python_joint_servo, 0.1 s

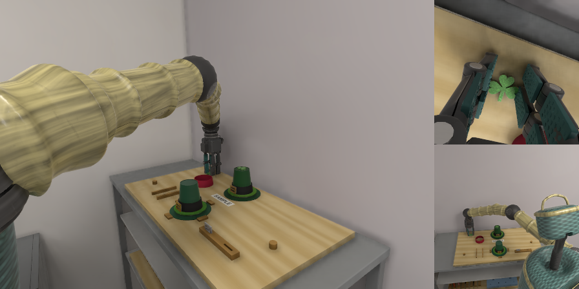R joints 102 -4 34 42 -35 -67 52, 992 28 37, -1 0 -100, -42 -91 0, 34. Torso joints 620. Base. Camera 15 -531 411, 86 46 -22, 47 -88 -3
arm.servo_j([1.786, -0.071, 0.595, 0.736, -0.616, -1.172, 0.912])
arm.gripper.move(0.034)
torso.move(0.620)
base.move(0.000, 0.000, 0.000)

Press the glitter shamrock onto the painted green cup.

arm.servo_j([1.807, -0.068, 0.595, 0.754, -0.611, -1.176, 0.916])
arm.gripper.move(0.031)
